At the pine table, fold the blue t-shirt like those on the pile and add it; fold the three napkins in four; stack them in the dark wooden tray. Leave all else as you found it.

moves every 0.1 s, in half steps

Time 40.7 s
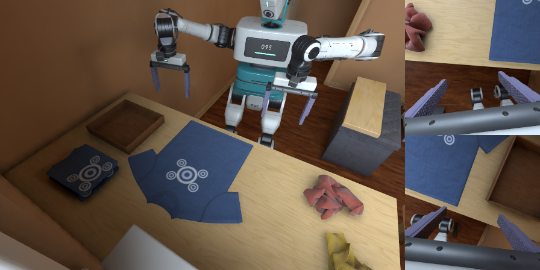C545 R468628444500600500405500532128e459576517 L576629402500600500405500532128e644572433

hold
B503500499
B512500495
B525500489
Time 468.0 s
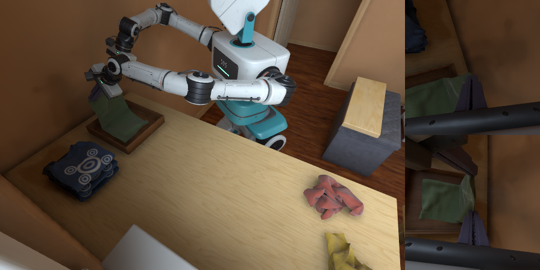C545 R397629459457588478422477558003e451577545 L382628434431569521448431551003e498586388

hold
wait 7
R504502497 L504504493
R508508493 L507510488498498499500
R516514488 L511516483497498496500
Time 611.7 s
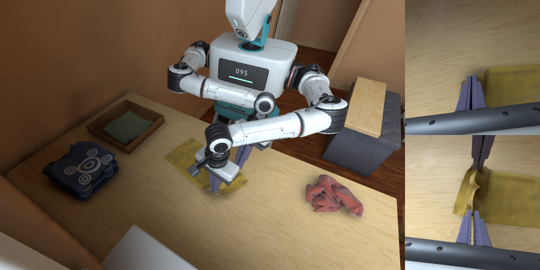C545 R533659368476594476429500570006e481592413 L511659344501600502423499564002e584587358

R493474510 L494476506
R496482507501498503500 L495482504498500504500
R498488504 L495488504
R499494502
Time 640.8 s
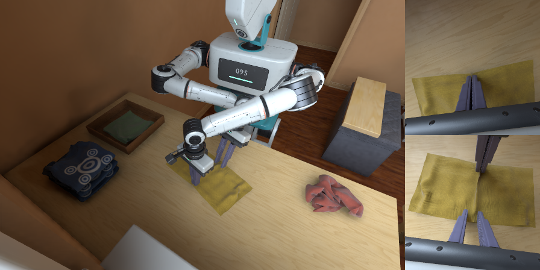C545 R518669378473593474431500572015e465596418 L494669357500600500431500572002e565577369

hold
hold
hold
R499506502502500501493
R499506502502500501493
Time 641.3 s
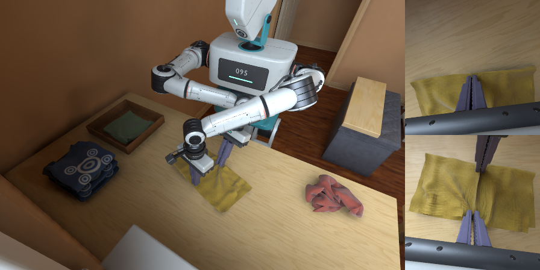C545 R518669378473592474431500572005e465596418 L494669357500600500431500572002e565577369

R502506501503500499495
hold
hold
hold
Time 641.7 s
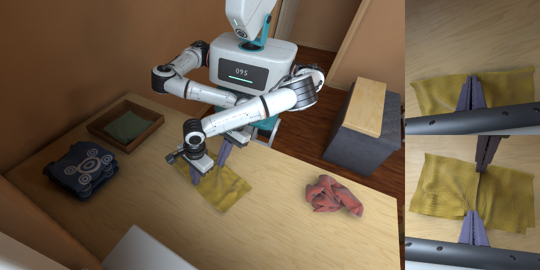C545 R518669378473593474431500572002e466596418 L494669357500600500431500572002e565577369

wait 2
R501502503
R501500503
R500494500
R498490499
R494490494
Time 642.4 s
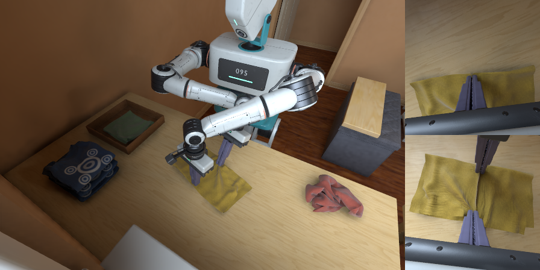C545 R518668378473593475431500572002e465595418 L494669357500600500431500572002e565577369

R491494491
R491498491
R492500494
R494502494
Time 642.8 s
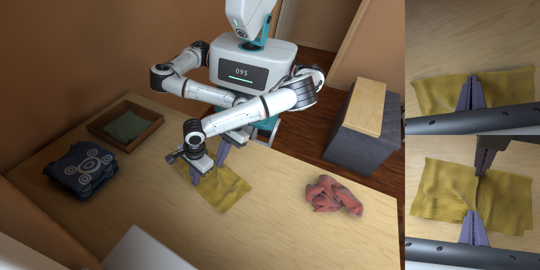C545 R516667376473593475431500572002e464595419 L494669357500600500431500572002e565577369

R496502495
hold
R498500499
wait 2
R500500500500500500510
R500500500500500500506
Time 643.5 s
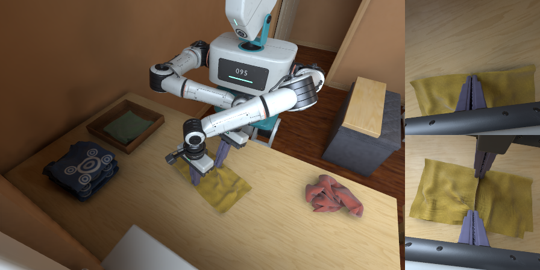C545 R515667376473593475431500572002e464595419 L494669357500600500431500572002e565577369

R500500500500500500516
hold
hold
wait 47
R500498500500500500512
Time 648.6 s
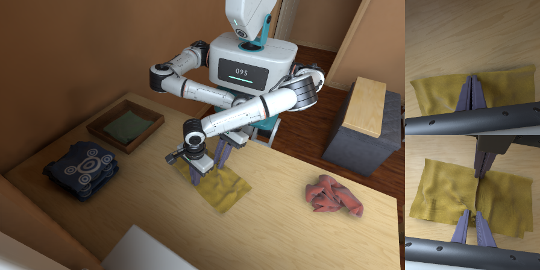C545 R515667376473593475431500572018e464595419 L494669357500600500431500572002e565577369

R500496500
R502492501500500500520
R503490504
R503490504500500500504
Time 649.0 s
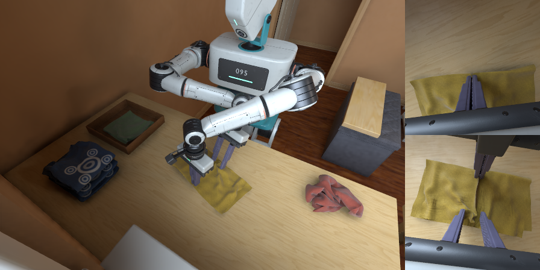C545 R516666376473593475431500572038e464594419 L494669357500600500431500572002e565577369

R504494502
R504496502
hold
hold
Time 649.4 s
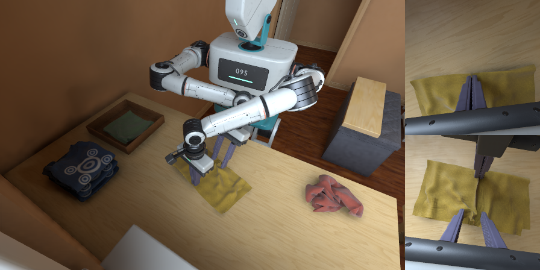C545 R516664376473593475431500572042e464593419 L494669357500600500431500572002e565577369

hold
R503502504500500500497
R502504508
R503508511
R505510512
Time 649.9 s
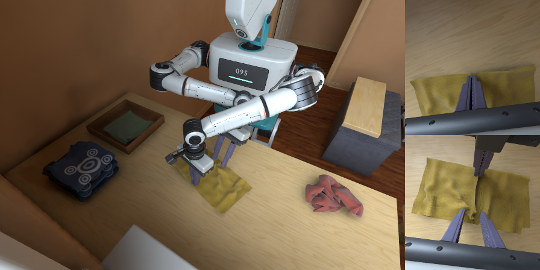C545 R517665378473593475431500572039e464594419 L494669357500600500431500572002e565577369

R504512509500500500489
R502512505500500500488
R501510503
R502506501
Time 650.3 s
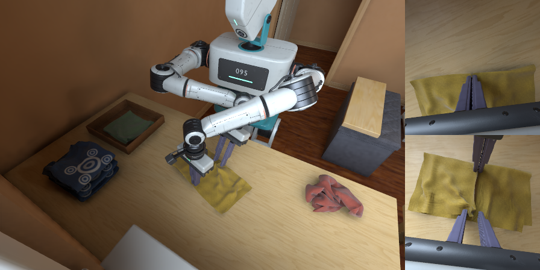C545 R517668379473593475431500572027e465595418 L494669357500600500431500572002e565577369

hold
R500502500
hold
hold
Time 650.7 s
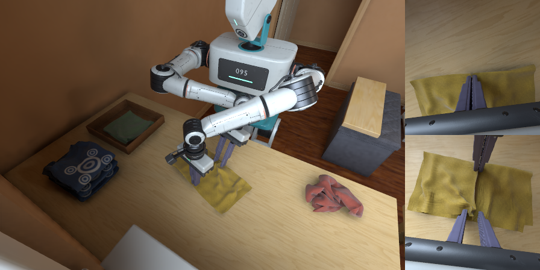C545 R517668379473593475431500572027e465595418 L494669357500600500431500572002e565577369

R500500500500500500490
hold
hold
hold
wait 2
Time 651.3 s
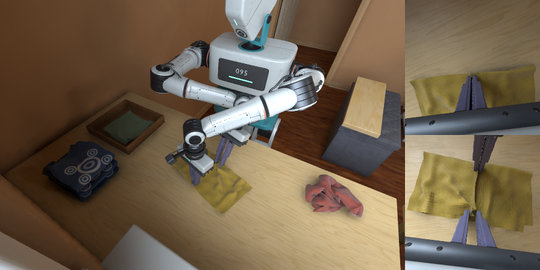C545 R517668379473593475431500572017e465595418 L494669357500600500431500572002e565577369

R500498500500500500483
hold
hold
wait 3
R498498499
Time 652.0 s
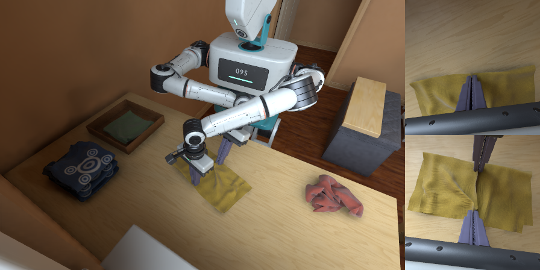C545 R517668379473593475431500572002e465595418 L494669357500600500431500572002e565577369

R497494496
R496488495
R494486494
R491490491
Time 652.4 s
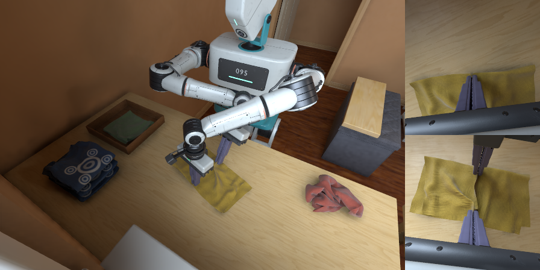C545 R516666378473593475431500572002e464594419 L494669357500600500431500572002e565577369

R488494489
R486498488
R486500488
R488500489
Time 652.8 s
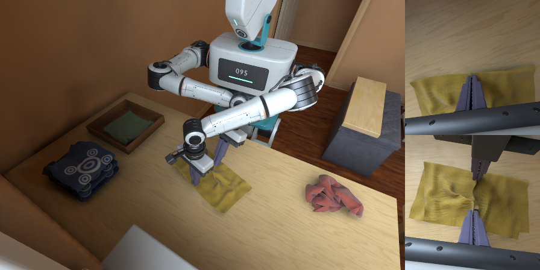C545 R513665375473593475431500572002e462594420 L494669357500600500431500572002e565577369

R490500490
R492500494
R496500495
hold
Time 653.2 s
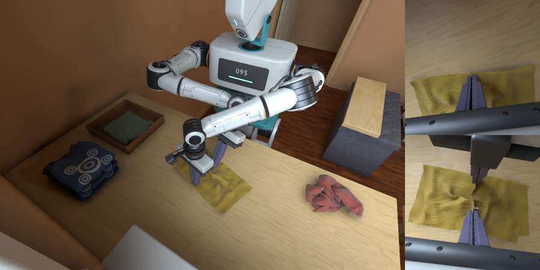C545 R512665374473593475431500572002e461594420 L494669357500600500431500572002e565577369

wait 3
R500500500500500500510
R500502500500500500505
R500502500500500500514
hold
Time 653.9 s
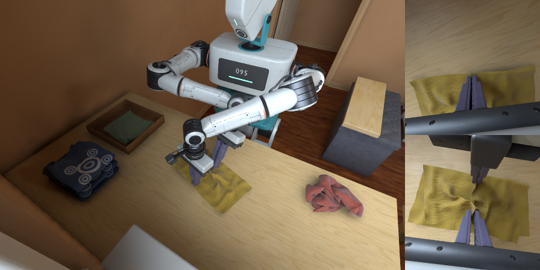C545 R512665374473593475431500572008e462594420 L494669357500600500431500572002e565577369

R500502500500500500523
R502500501
R503494504500500500531
R507490508
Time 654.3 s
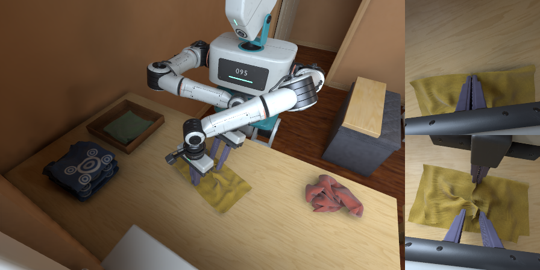C545 R512665374473593475431500572035e462594420 L494669357500600500431500572002e565577369

R510488510501502498500
R518494514506504494500
R521504516510504490500
R518516512507504490500
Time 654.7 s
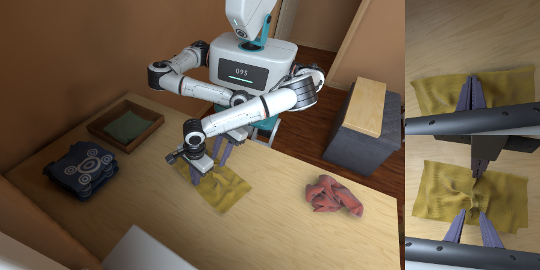C545 R516664377476595479433500574035e462594420 L494669357500600500431500572002e565577369

R510522507
R504522505
R502520501
R502516501
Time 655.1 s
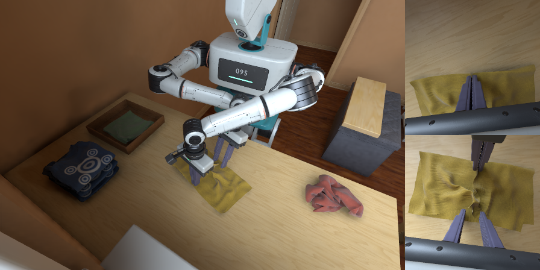C545 R517669378478595480433500575035e463597419 L494669357500600500431500572002e565577369

R500510500
R500508500
hold
hold
R500504500501500498500
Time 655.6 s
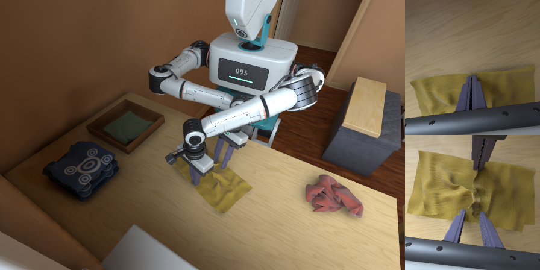C545 R517669378478595480434500575035e463597419 L494669357500600500431500572002e565577369

R501500503 L500502500
R501490503 L502502501
R498482504 L502504501
R499480502 L502504501
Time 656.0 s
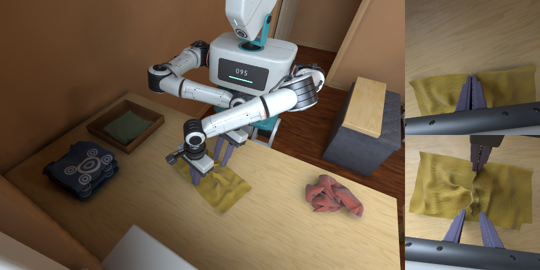C545 R517667379478596481433500575035e462596419 L495670357500600500431500572002e565577369

R499484502
R499488502 L502502501
R499492502
R500496500
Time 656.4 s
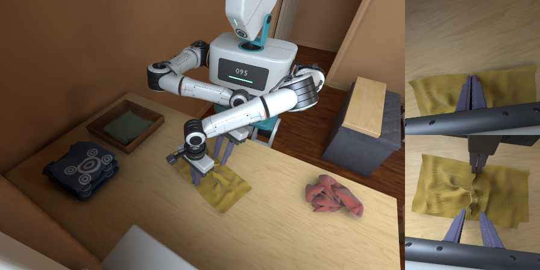C545 R517664379478596480433500575035e462594420 L495670357500600500431500572002e565577369

hold
hold
R492494514 L500502500500500500512
R486486526 L500502500500500500520
R483486532
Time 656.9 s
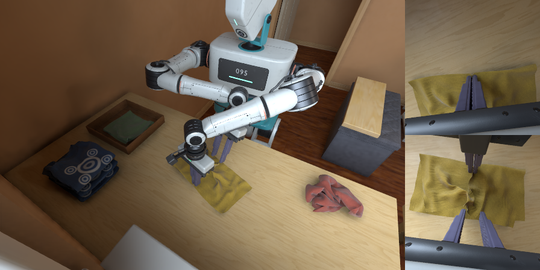C545 R516663382478596480433500575035e460593421 L495670357500600500431500572002e565577369

R481488531 L500502500500500500528
R481490531
R483490532 L500500500500500500509
R483490532
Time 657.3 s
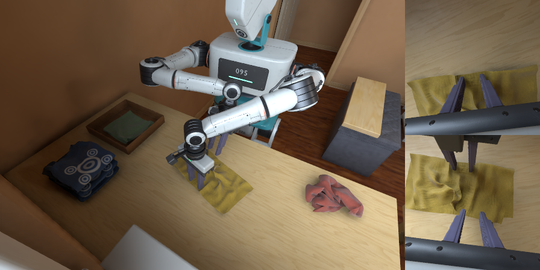C545 R511660389478596480433501575035e454592425 L495670357500600500431500572038e565577369

R483488532
R481488531
R482490529
R491494518
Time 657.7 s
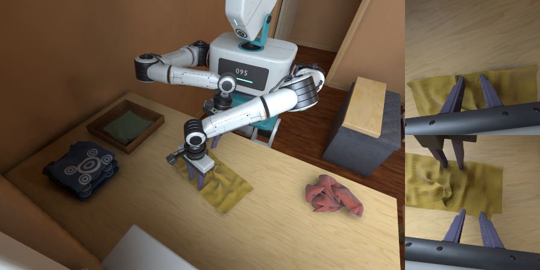C545 R507658396479596480433501575035e449590429 L495670357500600500431500572038e565577369

R497498505 L500502500500500500503
hold
hold
hold
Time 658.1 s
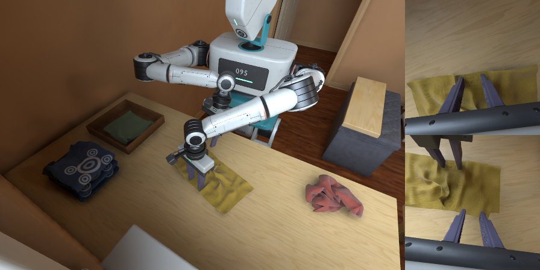C545 R507657397478596480434500575035e449590429 L495670357500600500431500572041e565577369

L501500498500500500497
hold
hold
L500502500500500500509
hold
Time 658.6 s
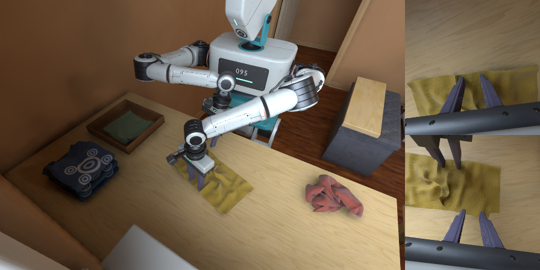C545 R507657397478596480434500575035e449590429 L495670357500600500431500572038e565577369

hold
hold
R498500504 L502490501
R495500509504502497500 L504476502
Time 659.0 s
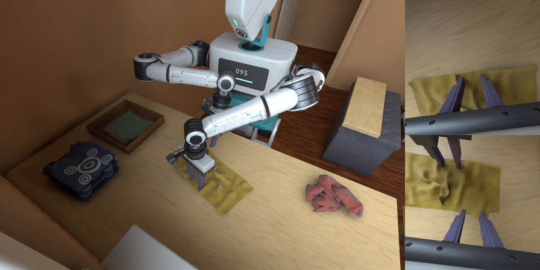C545 R507657397478596481433500575035e449590429 L495669357500600500431500572040e565577369

R491500513505504496500 L515462501499498502500
R489500517506504494500 L529454502499496502500
R490500515505504496500 L542458498496496503500
R492500511502504496500 L553470494496494503497
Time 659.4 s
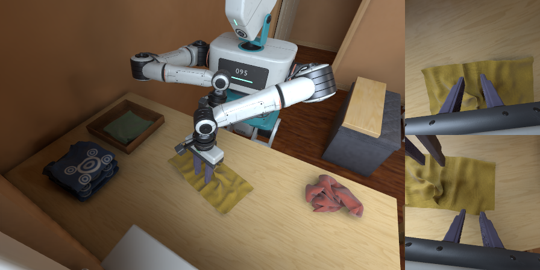C545 R504657400482597485436500577035e445591432 L503660357498600497429500571040e573570368

R494500508502502496500 L560480494498494504500
R494500506504502497500 L563486497498496504500
R496502507504502497500 L564492500496494503500
R497502505502502496500 L562496503496492503496
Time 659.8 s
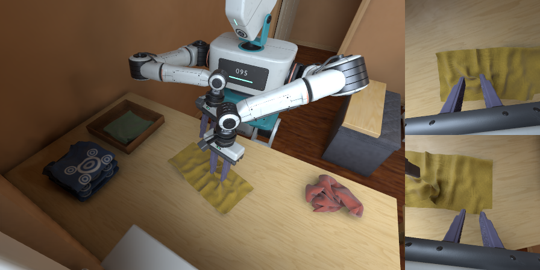C545 R504658402484598487437500578035e443592434 L517657357495600495426500567036e588563366

R495502504502502496500 L562498508497494501500e556474505
R495502504504502497500 L562502511497494501500e556486501
R498502504 L554502513497494501500e556502493
R502504501501502498500 L544504512500494500500e544504494
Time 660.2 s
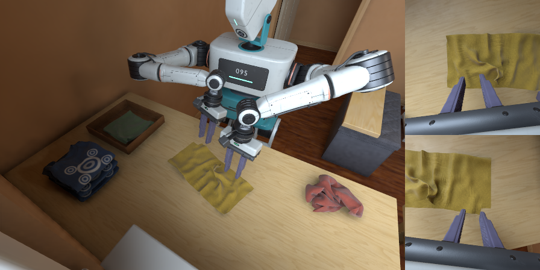C545 R503658403486598489438500579035e442593435 L529657360493599492423500564036e601560366

R500504500501502498500 L529502509500496500500e530498500
L519502508
L512502504498498499500
hold
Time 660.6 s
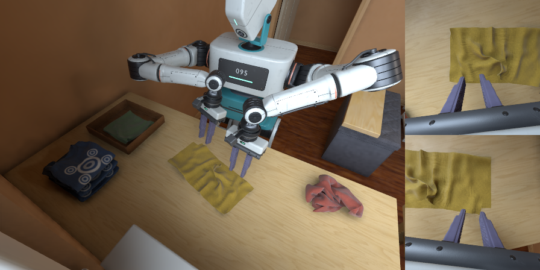C545 R503658403486598489439500579035e442593435 L533658361493599491421500562036e606560367

hold
hold
R498506499501502498500 L500506500503498499500
R496512498503504495500 L500514500504496497497
R494520494507508490500 L498524499505494496500e490524485
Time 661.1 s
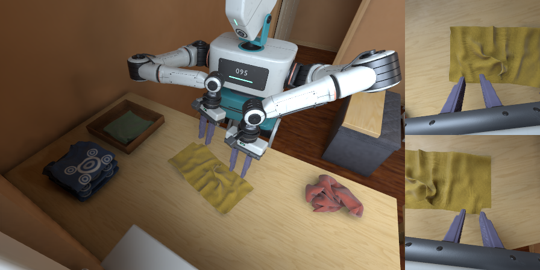C545 R503660402488599491440500580035e441594436 L533659361495600493421500561036e605561366

R492526494508510489497 L499532497506490497500e491536479
R494532494507508490500 L501536498506490497500e490532481
R496532495505508491500 L499534497504494497500e486522488
R497530496 L500530500501496498500
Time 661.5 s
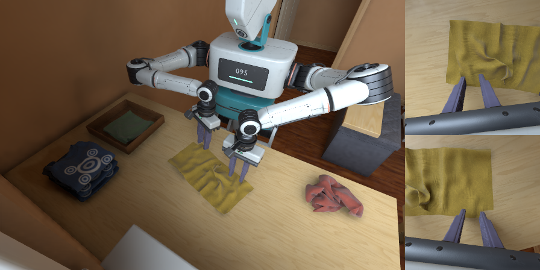C545 R501666401495600497446500584035e438600438 L533666360498600497417500556033e602567362

R499524497 L500524500
R500516500 L500516500500500500500
R500512500 L501512498
hold
